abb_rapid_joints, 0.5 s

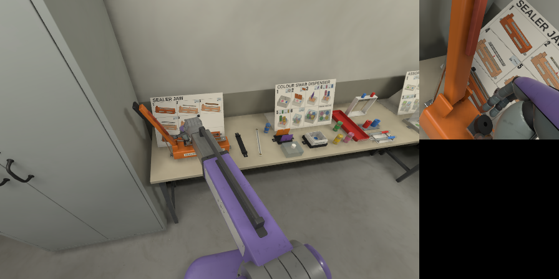R joints -12 83 127 3 -46 -4, 744 168 111, 0 0 -100, 97 25 0, 35, tips 15 22 122, 24 73 123, 6 72 123, -8 31 78, -18 32 70. Torso joints 688. Base. Head -10 47. Camera 35 158 867, 67 -12 -73, -17 -98 0
MoveAbsJ [-11.8,82.8,127.1,2.5,-45.9,-3.9], vmax, fine, tool0;
g_MoveTo 35.3;
Set_thumb [15.0,22.2,122.1];
Set_index [23.6,72.6,122.8];
Set_middle [6.2,72.3,123.2];
Set_ring [-8.4,31.4,78.2];
Set_little [-18.1,32.4,70.2];
Set_torso [687.7];
Set_base [0.0,0.0,0.0];
Set_head [-10.0,47.1];

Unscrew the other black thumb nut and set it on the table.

MoveAbsJ [-11.4,82.7,123.5,5.0,-46.0,-8.2], vmax, fine, tool0;
g_MoveTo 26.1;
Set_thumb [15.2,22.5,122.3];
Set_index [23.6,65.2,122.8];
Set_middle [6.2,61.0,123.2];
Set_ring [-8.4,31.3,77.6];
Set_little [-18.3,32.9,71.0];
Set_base [0.1,0.0,0.0];
